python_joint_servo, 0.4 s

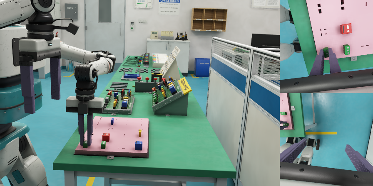R joints 111 66 -82 117 -69 110 -126, 360 -301 1061, 0 0 -100, 0 -100 0, 128. L joints 78 8 -88 98 78 -92 8, 374 -36 838, 0 0 -100, 99 15 0, 15. Torso joints 333. Base. Camera 753 -1013 1280, -18 96 -24, 98 19 3
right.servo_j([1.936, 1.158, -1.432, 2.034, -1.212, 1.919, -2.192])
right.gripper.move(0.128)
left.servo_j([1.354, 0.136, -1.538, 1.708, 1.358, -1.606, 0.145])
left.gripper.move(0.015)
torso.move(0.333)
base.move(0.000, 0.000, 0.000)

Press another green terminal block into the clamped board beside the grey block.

left.servo_j([1.381, 0.135, -1.509, 1.718, 1.389, -1.637, 0.151])
left.gripper.move(0.000)
